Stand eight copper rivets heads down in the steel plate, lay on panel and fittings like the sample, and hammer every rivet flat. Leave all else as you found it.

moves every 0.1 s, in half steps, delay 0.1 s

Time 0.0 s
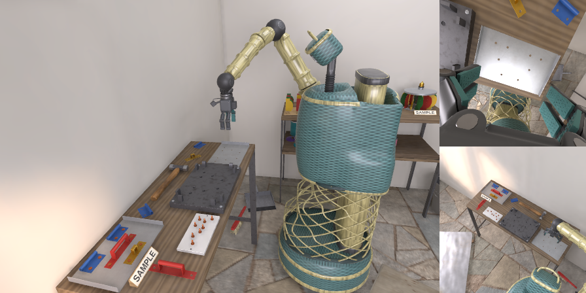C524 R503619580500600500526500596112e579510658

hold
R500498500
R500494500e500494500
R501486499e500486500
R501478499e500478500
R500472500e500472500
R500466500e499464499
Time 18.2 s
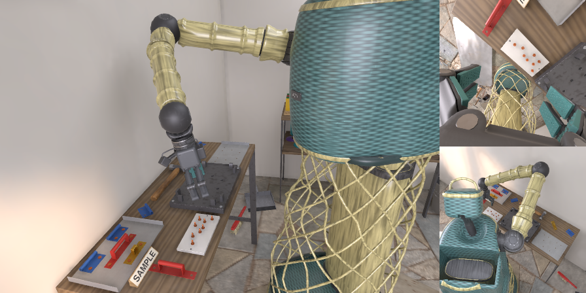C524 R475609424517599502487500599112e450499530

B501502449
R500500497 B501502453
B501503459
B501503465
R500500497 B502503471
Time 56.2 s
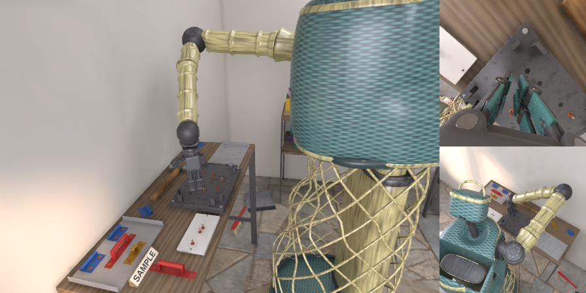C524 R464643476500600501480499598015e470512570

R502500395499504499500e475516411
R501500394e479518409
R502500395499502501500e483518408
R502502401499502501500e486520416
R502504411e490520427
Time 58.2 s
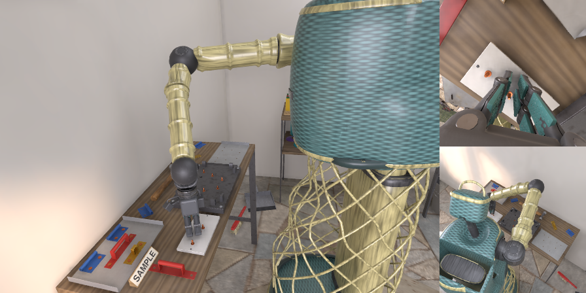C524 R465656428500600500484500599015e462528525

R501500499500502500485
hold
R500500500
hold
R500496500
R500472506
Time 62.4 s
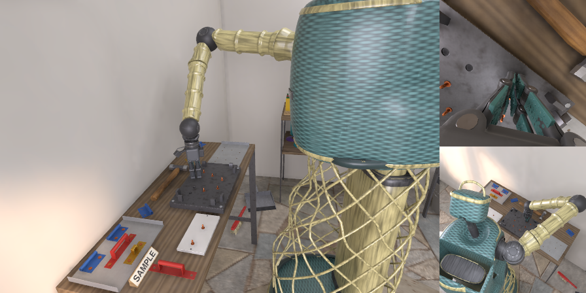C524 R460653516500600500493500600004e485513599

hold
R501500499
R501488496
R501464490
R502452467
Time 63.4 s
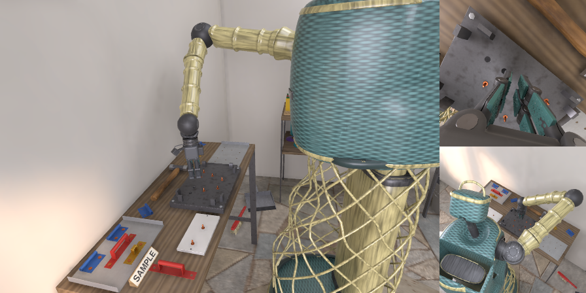C524 R461644498500600500493500600015e479508588

R508498398e462514419
R508500398e465514416
R508502398e468516413
R508500398e471514413
R508500398e475516414
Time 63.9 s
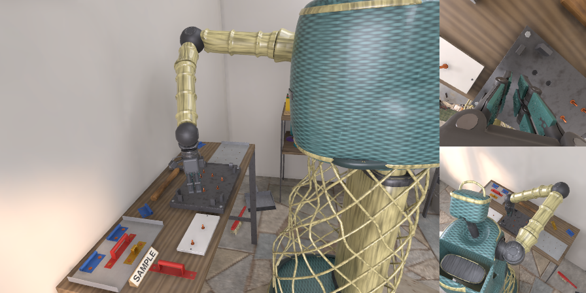C524 R464644471501600500493500600015e469512565

R509500399e479518415
R508502403e484520416
R506502409e487518424
R505510422e490522433
R506522436e493526438
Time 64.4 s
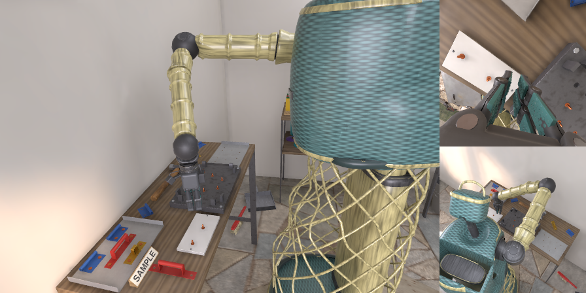C524 R466644444501600500493500600015e463516542

R504530456e496530454
R501532472e497528473
R502524486e495520482
R502512494e499510492
Re500502500
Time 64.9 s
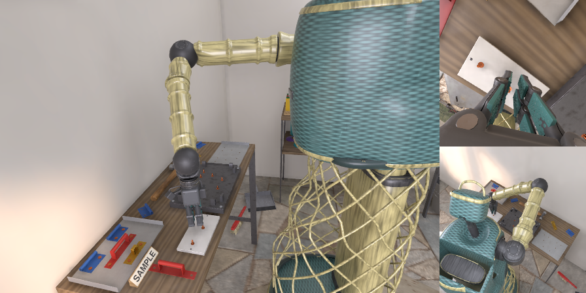C524 R467651433501600500493500600015e462523531

R500500500
hold
R500506500
R500516500
R501524499
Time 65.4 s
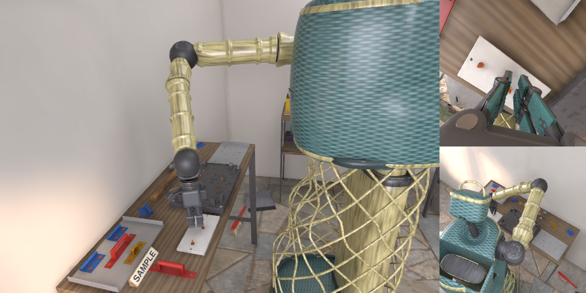C524 R467652433500600500493500600015e462524530

R500522500
R500514500
R500506500
hold
hold
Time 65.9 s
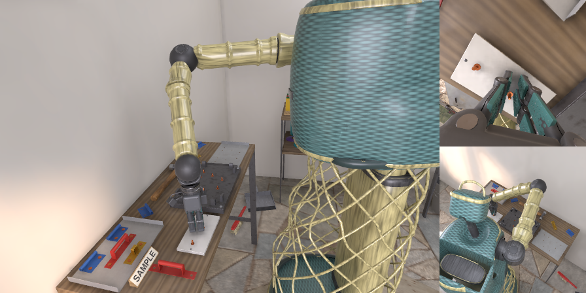C524 R467656433501600500493500600015e462526529

R500498500501500501485
hold
R500500500
hold
R499496501
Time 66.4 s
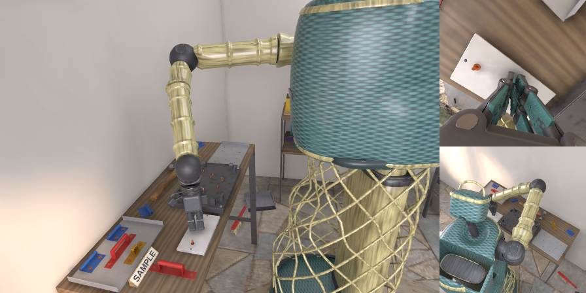C524 R467656433500600500493500600004e462526528

R499474504
R497448513e502462525
R492438539e504454549
R489444567e508452576
R483464589e511462590
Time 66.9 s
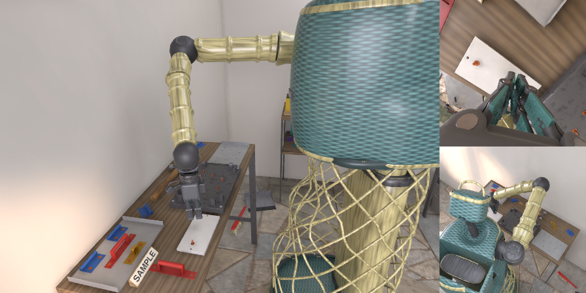C524 R466646439499600500493500600004e462519534

R478482601e516470591
R480498605e518482591
R478498603e521484591
R478498603e524486585
R478500603e528486589
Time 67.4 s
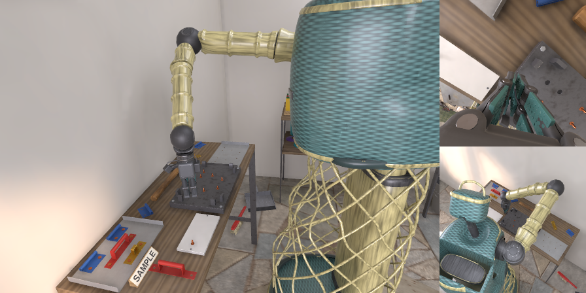C524 R460642466500600500493500600004e467512558

R480500598e529488582
R483504589e529492573
R485512575
R488520562
R491524543
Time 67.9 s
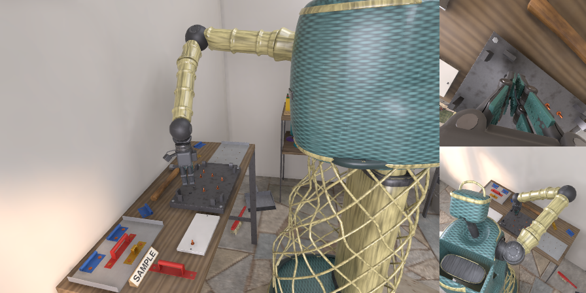C524 R455644489500600500493500600004e474510579

R495528527
R497518513
hold
hold
hold
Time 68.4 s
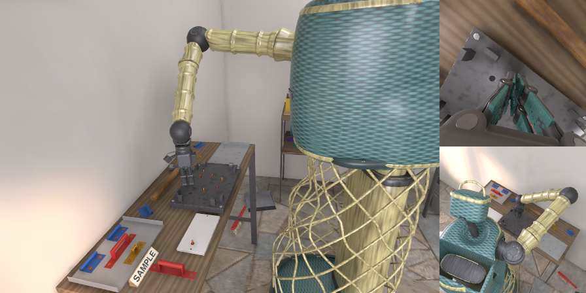C524 R454648495500600500493500600004e475511582

R501500499
hold
R501506499
R501514499
R501518499
R500516500
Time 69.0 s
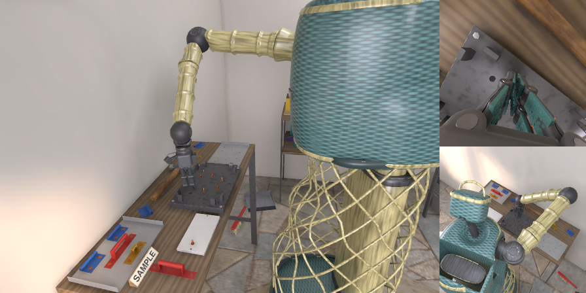C524 R454650495500600501493499600004e475512582

R500514500
R500512500
R500508500
hold
hold
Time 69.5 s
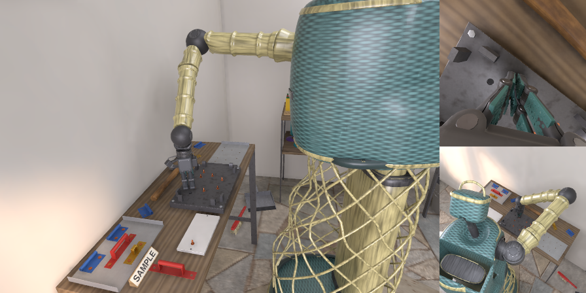C524 R454653495500600500493500600004e474514581

R500500500
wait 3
R500500500500500500510
R500500500500500500509
hold
hold
R501490496
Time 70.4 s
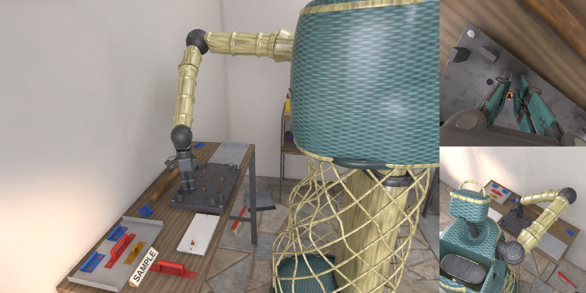C524 R454653495500600500493500600015e474514581

R501466487
R501452469
R504456435e486480464
R508472406e475498438
R506486391e468506416
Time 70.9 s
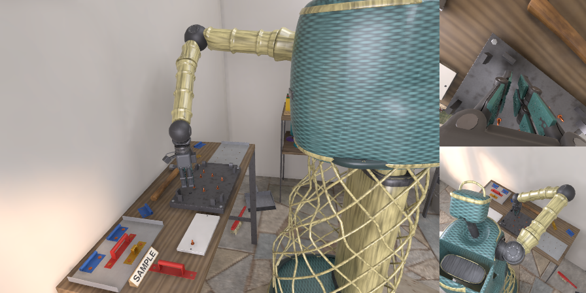C524 R455644485500600500493500600015e473510577

R505496389e469510411
R506500391e472514408
R507500389e476514409
R507498389e480514408
R507500386e483520408
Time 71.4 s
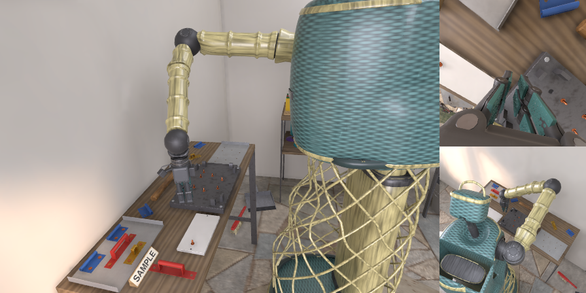C524 R456643455500600501493499600015e465512553

R507500389e487518409
R508500392e492518410
R508502398e495522415
R504506408e498524421
R504518423e500528431
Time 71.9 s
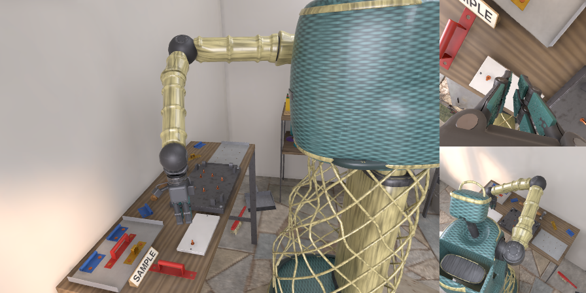C524 R458644426500600501493499600015e462518528

R503528442e501532448
R502532462e498530466
R502530480
R499516492
hold
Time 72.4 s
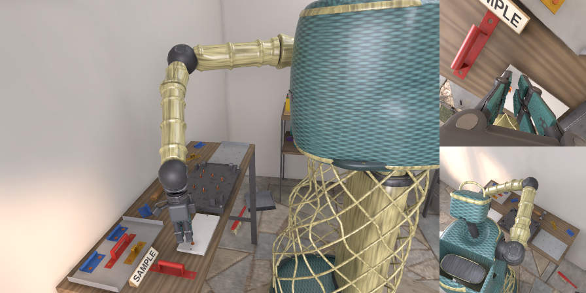C524 R459651415500600501493499600015e463526514

hold
R501500501
hold
hold
R500508500
R501520501
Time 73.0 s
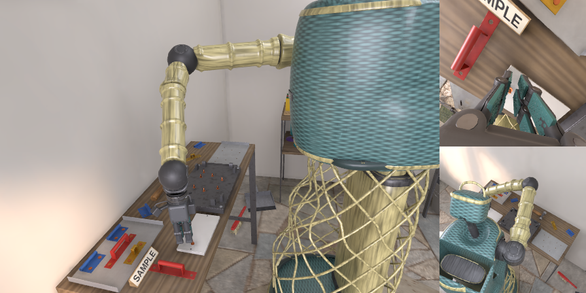C524 R459651415500600500493500600015e463526514

R501524501
R500520500
R501512499
hold
R500500500
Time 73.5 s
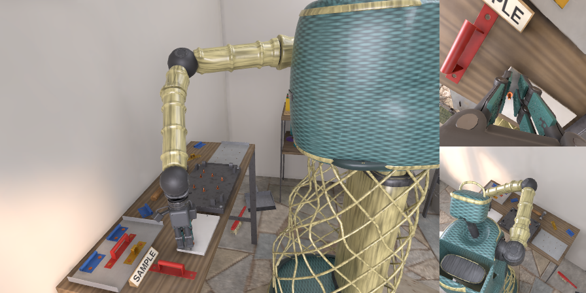C524 R459656415500600500493500600015e463529512

hold
R500500500500502500485
hold
hold
hold
R500498500
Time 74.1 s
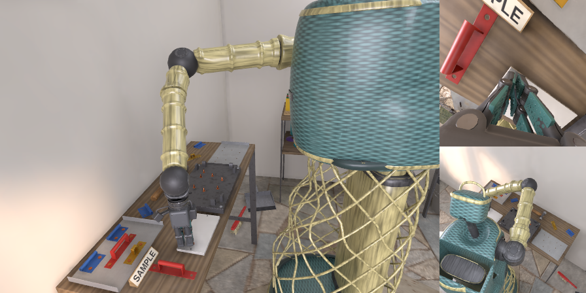C524 R459656415500600500494500600004e463529512

R499478504
R499454510500502500500
R498440536500512500500e497454548
R495440563500522500500e499452568
R491458588499530499500e501452584
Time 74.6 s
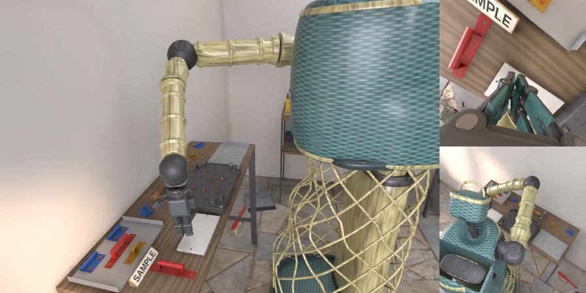C524 R459646420500600500500500600004e462522517

R492480600500534497500e503470591
R489492605501536499500e506474590
R491500604500536500500e508482587
R492500605500536500500e513480588
R492502608501536499500e515484588
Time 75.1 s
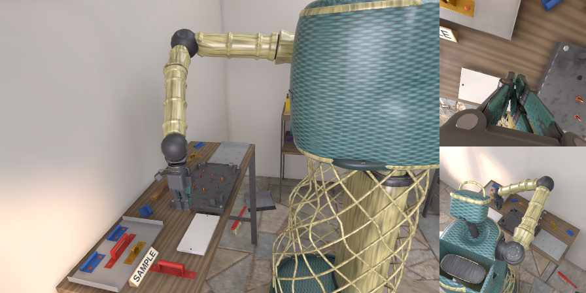C524 R456642447500600499531501595004e464513541

R492500605501536499500e520484589
R491498604500536500500e522486586
R492502600501534501500e523490579
R493504593503530500500e525492578
R494510580501526499500
